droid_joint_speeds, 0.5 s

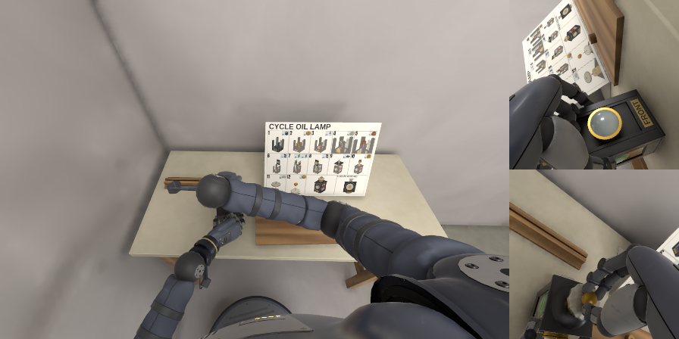R joints 39 10 -65 107 3 -109 79, 470 1 159, 0 0 -100, 95 -30 0, 9, tips 13 36 123, 24 59 124, 5 60 124, -10 43 56, -22 41 51. L joints -13 12 -31 110 24 -25 -95, 438 3 73, 89 -4 -45, 4 100 0, 44, tips 14 -8 124, 14 -89 126, 6 -45 63, -10 -43 56, -22 -41 51. Torso joints 842. Camera 124 -17 708, 61 -14 -78, -22 -97 0

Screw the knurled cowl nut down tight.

[0.01, -0.04, 0.00, -0.04, -0.02, -0.07, 0.10, 1.00, -0.015, -0.001, 0.003, -0.001, -0.003, 0.001, 0.001, 0.000, 0.002, 0.000, 0.000, 0.000, 0.000, 0.000, 0.000, 0.00, 0.00, 0.00, 0.00, 0.00, 0.00, 0.00, 0.70, 0.000, 0.000, 0.000, 0.000, 0.000, 0.000, 0.000, 0.000, 0.000, 0.000, 0.000, 0.000, 0.000, 0.000, 0.000, 0.001]
